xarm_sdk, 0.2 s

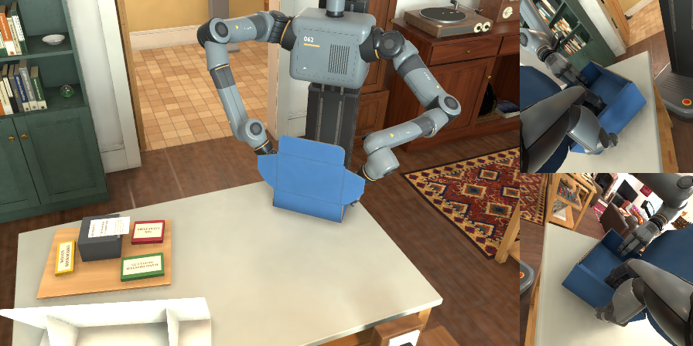R 492 -36 850, 5 2 -100, 1 100 2, 29, tips 17 24 124, 26 69 125, 6 69 124, -13 40 66. L 502 195 849, 4 0 -100, 22 98 1, 30, tips 17 -24 123, 26 -70 125, 6 -69 124, -13 -38 64. Base. Camera 1755 354 1829, -76 -28 -58, -35 93 1
right.set_servo_cartesian([491.6, -36.2, 849.6, 178.6, 2.6, 179.3])
right.set_gripper_position(256)
right.move_thumb(16.7, 24.0, 123.8)
right.move_index(25.6, 69.4, 124.6)
right.move_middle(5.6, 69.4, 124.4)
right.move_ring(-13.1, 40.2, 66.2)
left.set_servo_cartesian([501.6, 194.6, 848.9, 179.4, 1.9, 167.3])
left.set_gripper_position(262)
left.move_thumb(17.1, -23.5, 123.4)
left.move_index(25.6, -69.9, 125.0)
left.move_middle(5.6, -69.3, 124.1)
left.move_ring(-13.0, -38.4, 64.1)
base.move(0.0, 0.0, 0.0)

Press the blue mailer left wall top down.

right.set_servo_cartesian([490.8, -35.6, 837.4, 179.6, 0.7, 179.8])
right.move_thumb(16.8, 24.1, 123.8)
right.move_index(25.5, 69.2, 124.5)
right.move_middle(5.6, 69.6, 124.5)
right.move_ring(-13.0, 43.4, 74.6)
left.set_servo_cartesian([501.3, 195.7, 836.8, 179.5, 0.3, 167.4])
left.set_gripper_position(266)
left.move_thumb(17.3, -22.8, 123.4)
left.move_index(25.9, -70.5, 125.0)
left.move_middle(5.6, -68.5, 124.1)
left.move_ring(-13.0, -41.4, 76.1)
